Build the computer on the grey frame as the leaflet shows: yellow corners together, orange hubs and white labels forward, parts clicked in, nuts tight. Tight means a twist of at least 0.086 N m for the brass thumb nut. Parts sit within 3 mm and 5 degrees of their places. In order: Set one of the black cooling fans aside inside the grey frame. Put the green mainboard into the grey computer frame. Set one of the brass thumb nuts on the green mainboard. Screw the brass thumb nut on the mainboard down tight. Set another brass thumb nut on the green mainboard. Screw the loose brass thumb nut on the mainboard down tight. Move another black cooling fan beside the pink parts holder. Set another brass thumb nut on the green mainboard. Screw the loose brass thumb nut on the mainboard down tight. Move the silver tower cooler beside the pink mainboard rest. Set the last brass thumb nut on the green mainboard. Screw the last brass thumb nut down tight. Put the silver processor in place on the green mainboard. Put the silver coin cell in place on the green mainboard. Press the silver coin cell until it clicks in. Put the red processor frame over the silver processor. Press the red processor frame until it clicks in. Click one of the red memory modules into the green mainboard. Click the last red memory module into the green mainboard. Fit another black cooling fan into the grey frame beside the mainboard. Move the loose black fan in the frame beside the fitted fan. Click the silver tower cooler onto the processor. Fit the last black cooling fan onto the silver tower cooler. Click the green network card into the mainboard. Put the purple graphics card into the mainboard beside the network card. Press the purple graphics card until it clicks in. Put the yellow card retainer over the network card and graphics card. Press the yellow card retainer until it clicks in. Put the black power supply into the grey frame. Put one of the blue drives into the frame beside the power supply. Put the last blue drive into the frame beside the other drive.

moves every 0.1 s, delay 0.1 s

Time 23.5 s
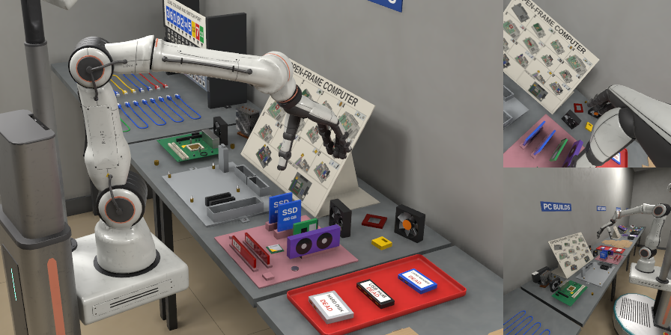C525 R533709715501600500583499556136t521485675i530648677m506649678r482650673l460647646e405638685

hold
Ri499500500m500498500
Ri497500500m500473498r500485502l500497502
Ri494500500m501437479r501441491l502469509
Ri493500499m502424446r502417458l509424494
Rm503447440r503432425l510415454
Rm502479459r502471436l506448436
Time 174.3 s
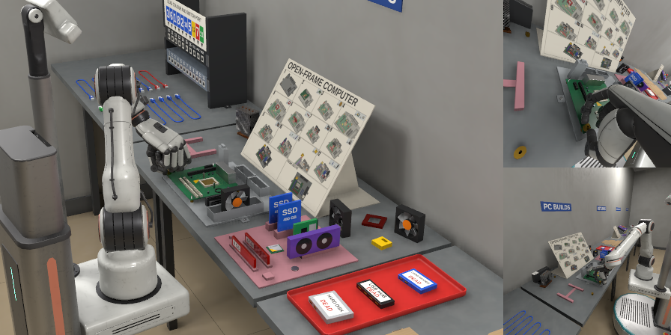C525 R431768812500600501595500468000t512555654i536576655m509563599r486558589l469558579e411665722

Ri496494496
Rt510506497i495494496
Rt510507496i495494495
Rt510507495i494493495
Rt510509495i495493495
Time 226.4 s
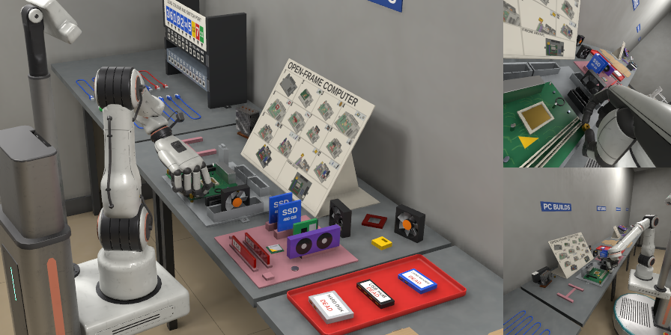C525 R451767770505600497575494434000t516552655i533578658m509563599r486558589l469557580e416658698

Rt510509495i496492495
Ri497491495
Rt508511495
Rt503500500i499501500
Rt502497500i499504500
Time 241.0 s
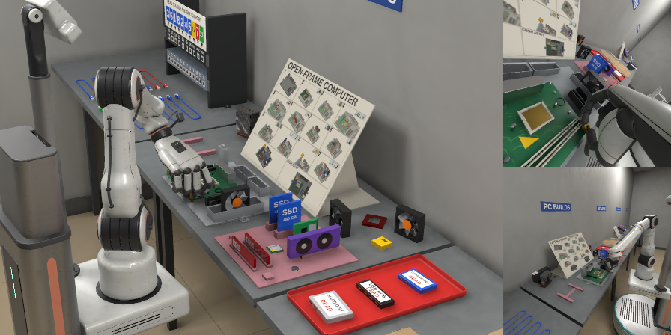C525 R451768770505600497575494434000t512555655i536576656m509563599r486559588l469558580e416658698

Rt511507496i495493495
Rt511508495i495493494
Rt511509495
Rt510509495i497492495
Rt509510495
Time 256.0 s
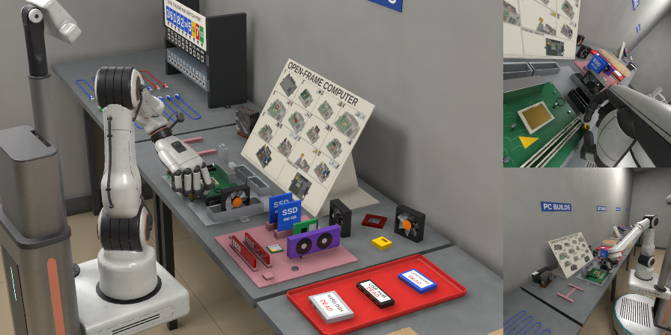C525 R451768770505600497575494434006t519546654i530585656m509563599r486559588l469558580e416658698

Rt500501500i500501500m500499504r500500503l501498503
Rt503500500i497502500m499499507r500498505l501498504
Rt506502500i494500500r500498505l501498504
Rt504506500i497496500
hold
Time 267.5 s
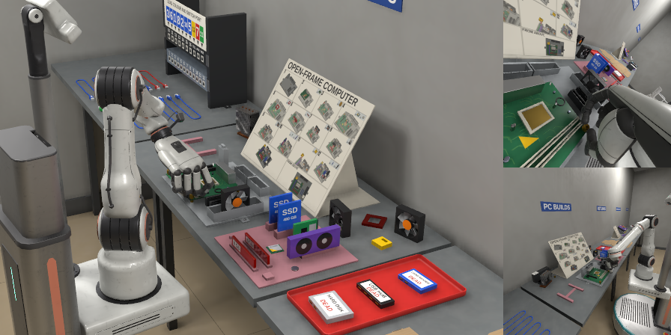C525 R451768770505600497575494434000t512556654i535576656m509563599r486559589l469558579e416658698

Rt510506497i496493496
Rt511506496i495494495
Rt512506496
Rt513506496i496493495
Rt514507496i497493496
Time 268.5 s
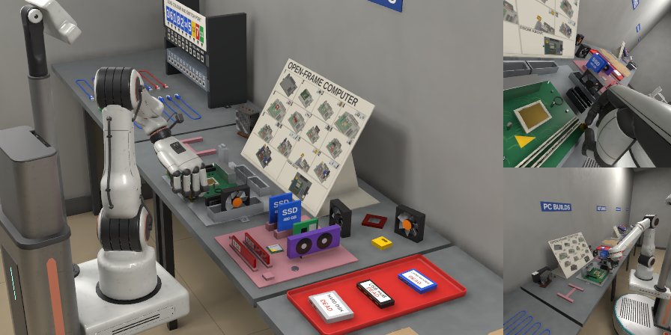C525 R451768768505600496575494434000t517552653i526580655m509563599r486559589l469558579e416658698

Rt502494501i503504500
Rt491501500i509499500
Rt487505500i512495500
Rt489506500i509494500
Rt497507500i503493499
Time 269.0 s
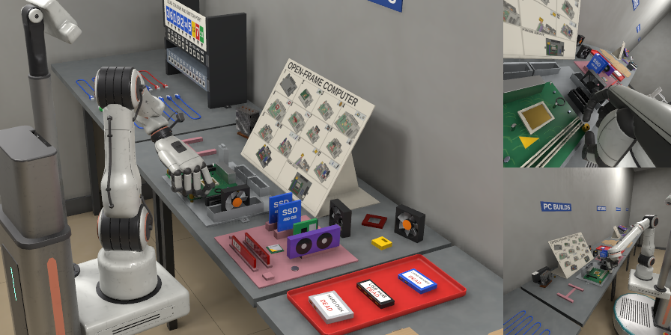C525 R451768770505600497575494434002t512549654i537582656m509563599r486559589l469558579e416658699

Rt504509498i497491497
Rt509511497i494490496
Rt509507498
hold
Rt509506497i495494496
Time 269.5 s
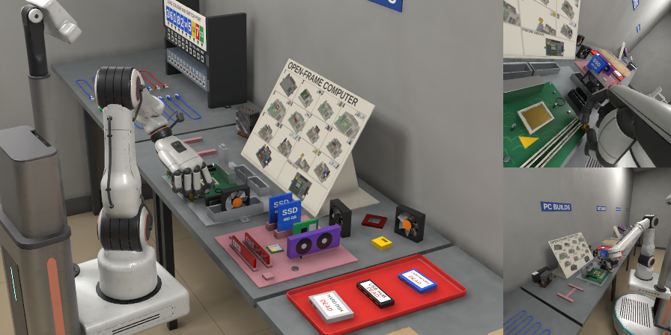C525 R451768770505600497575494434000t512555654i536576656m509563599r486559589l469558579e416658698

Rt510506496
Rt512506496i495494495
Rt513506496i495493495
Rt513507496
Rt514507496i497493496
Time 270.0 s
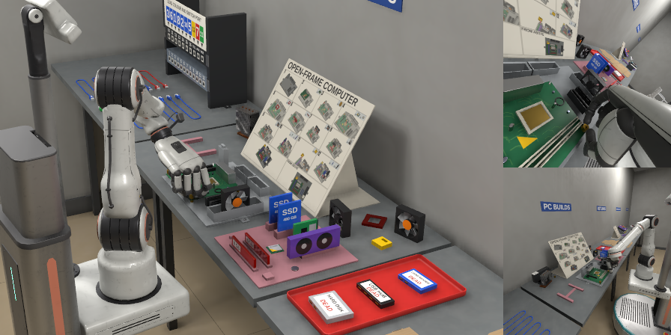C525 R451768769505600496575494434000t514553654i529578655m509563599r486559589l469558579e416658698

hold
Rt509497500i498503501
Rt508494500i499506501
Rt508492500i499508501
Rt505493501i501505500
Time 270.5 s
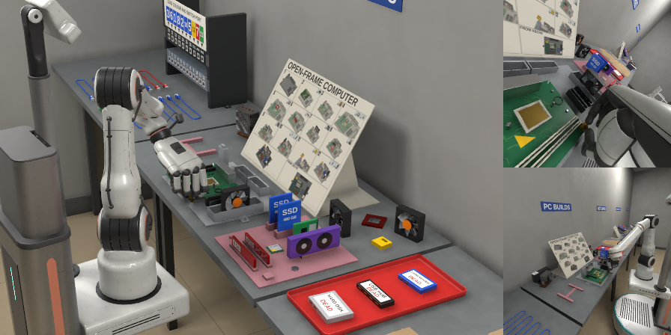C525 R451768768505600496575494434000t517552653i526582655m509563599r486559589l469558579e416658698

Rt499495502i506501500
Rt489503500i511496500
Rt488506500i512494500
Rt494507500i506494500
Rt501508499i499493498
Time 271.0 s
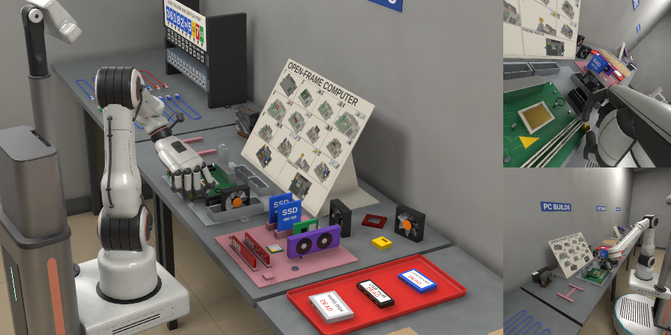C525 R451768770505600497575494434000t511550654i539581656m509563599r486559589l469558579e416658699

Rt507510497i494490496
Rt508510497i493490496
Rt508507498i495493497
Rt509506498
Rt510506497i497493496
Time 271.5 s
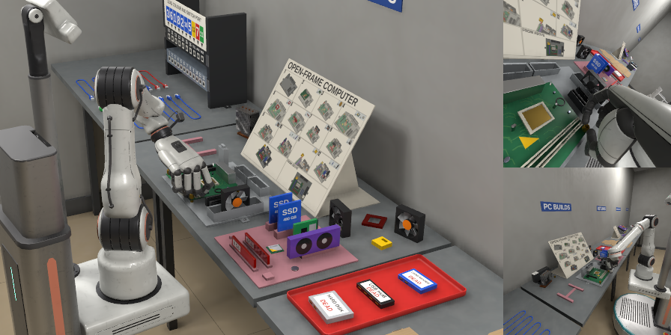C525 R451767770505600497575494434000t512555655i535577656m509563599r486559589l469558579e416658698

hold
Rt511506496i496493495
hold
Rt512507496i496493495
Ri497493495
Rt511507496
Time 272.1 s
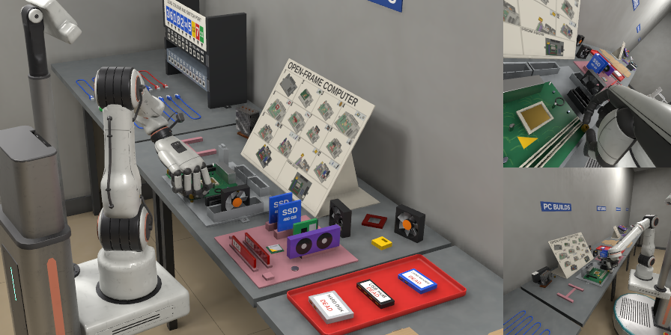C525 R451768769505600497575494434000t513554654i532578656m509563599r486559589l469558579e416658698

Rt504496500i500503500
Rt503493500i502506500
Rt502494500i503505500
Rt498498500i504502500
Rt494502500i505498500
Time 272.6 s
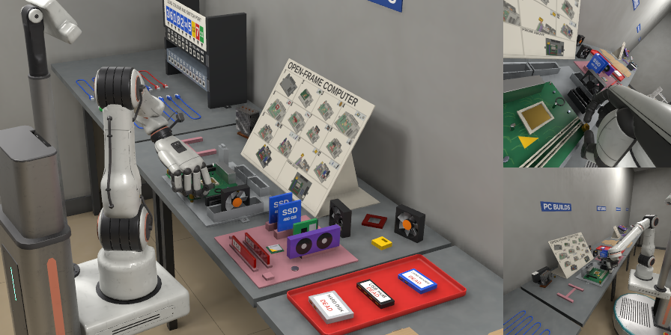C525 R451768770505600497575494434004t517548654i532583655m509563599r486559589l469558579e416658698

Rt493504500i506496500
Rt496505500i504495500
Rt501506499i500494499
Rt506509498i495492497
Rt508510497i493490496
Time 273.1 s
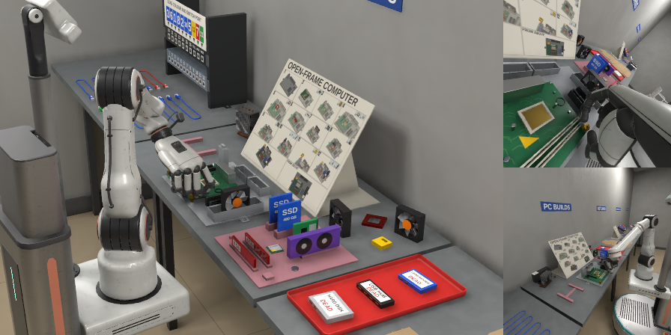C525 R451768770505600497575494434000t510553654i539578655m509563599r486559589l469558579e416658699

Rt509507499i495493497
hold
Rt509506498i496493496
hold
Rt509506497i496493496
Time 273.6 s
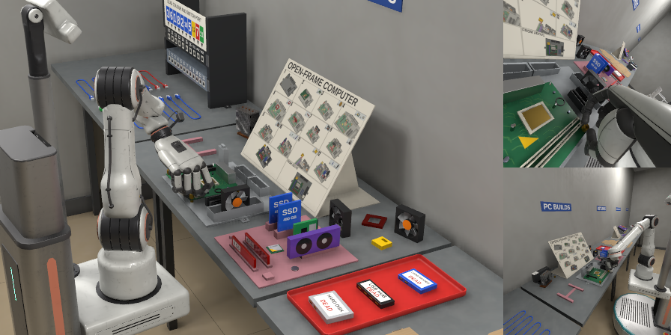C525 R451767770505600497575494434000t512555654i535576656m509563599r486559589l469558579e416658698

Rt510506497
hold
Ri497493495
hold
Rt508507496
Rt505501498i500498497
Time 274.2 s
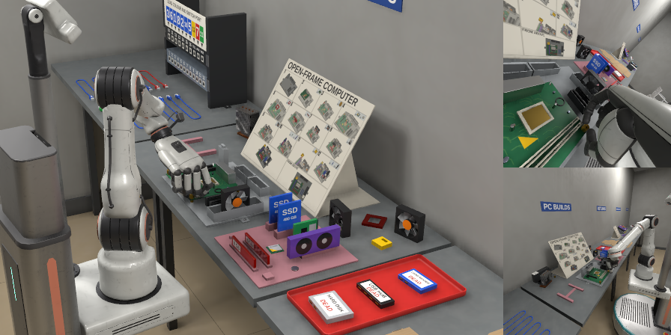C525 R451767769505600497575494434000t513555654i533578656m509563599r486559589l469558579e416658698

Rt501496500i503503499
Rt500494501i503505500
Rt502494501i499505501
Rt505495500i495505500
Rt508496500i492503500
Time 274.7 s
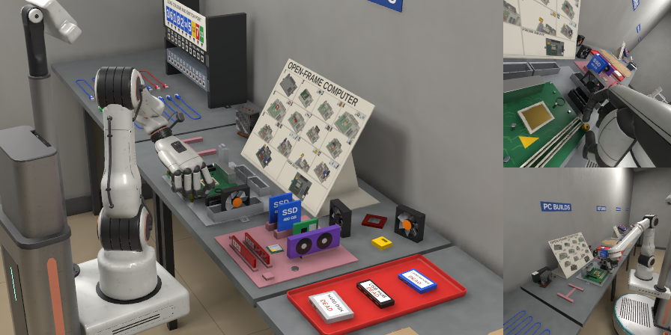C525 R451768770505600497575494434003t514548654i534583656m509563599r486559589l469558579e416658698

Rt508497500i493502500
Rt499501500i501500500m500500501r500500501l500499501
Rt501501500i499501501m500499505r500499504l500500502
Rt503500500i497502501m500499506r500498505l500500502
Rt504504501i496499501l501498504
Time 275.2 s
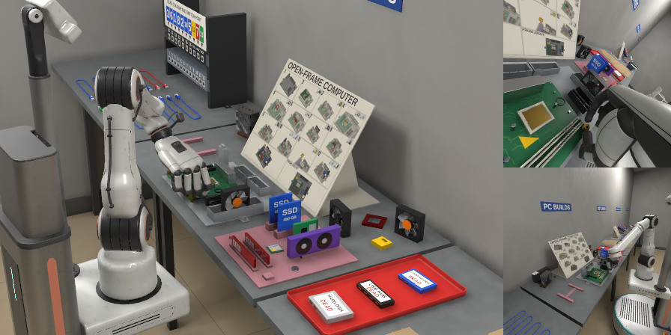C525 R451768770505600497575494434006t521547654i528586656m509562602r486558591l469557581e416658699

Rt502505500i499495500
Rt501505500
Rt501499500i501495500
Rt501500500i500499500
Rt500503498i500497498m500500499r500501498l500500499
Rt501508496i501494496m500500495r500500496l501500496
Rt501510496i501492496r500500496l501501496
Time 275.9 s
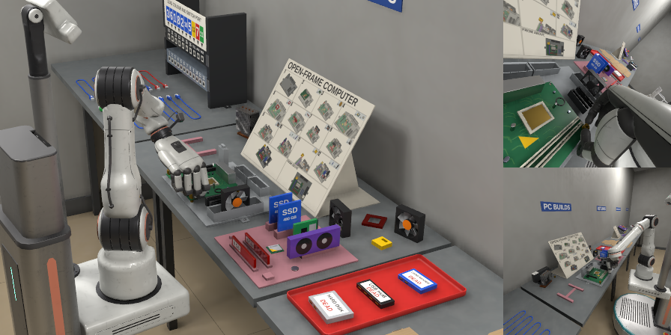C525 R451768770505600497575494434002t524548655i526582657m509562605r486557594l470555584e416658698

Rm500500495r500500496l501501496
Rm500500496r500500496l501501496
Rm500500496r500500496
Rm500500496r499501496l500501497
Rt501509496m500500496r499501496l500501497
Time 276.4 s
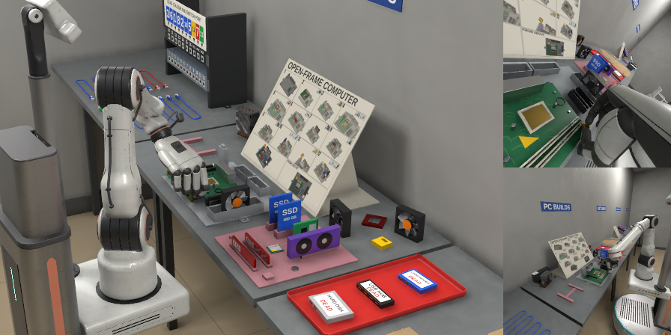C525 R451768770505600497575494434000t524550654i526581656m509562597r487557587l470557578e416658698

Rm500500496r499501496l500501497
Rm500500496r500501497l500501497
hold
Rm500502498r500502498l500501498
hold
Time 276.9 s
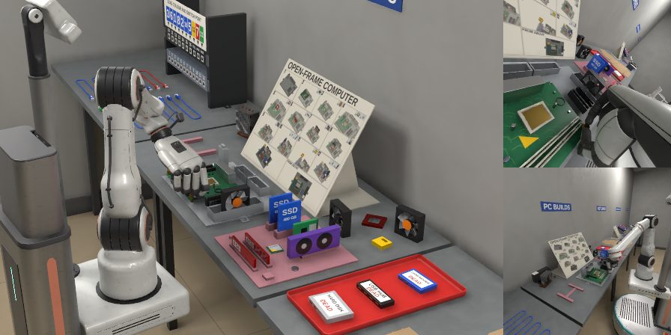C525 R451768770505600497575494434001t524550654i526581656m509563590r486559581l469559573e416658698

hold
Rm500500499r499502499
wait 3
Rt501504498i501496498m500500502r500499501l500500501
Rt500496500i500504500m500500503r500499503l500499502
Rt498496500i501505500m500499504r500499504l501499503
Rt494498500i506503500m500499504l501499503
Rt490502500i510498500m500500503r500500503
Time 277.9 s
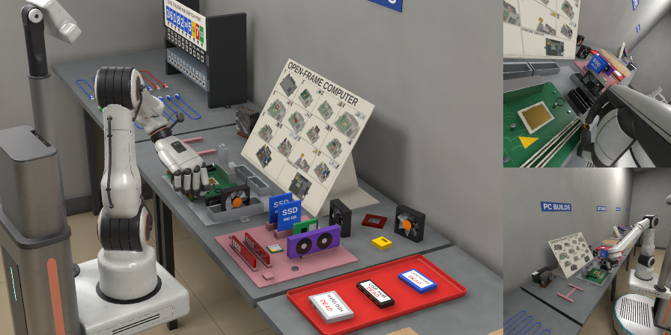C525 R451768770505600497575494434005t524547654i526584656m509563592r486560582l469558574e416658698

Rt488505500i511495500m500500503l501500502
Rt492506500i507494500r500500502
Rt499507499i501493499m500500502l501500502
Rt506510498i495491497r500499501
Rt508511497i493490496m500500501r500499501
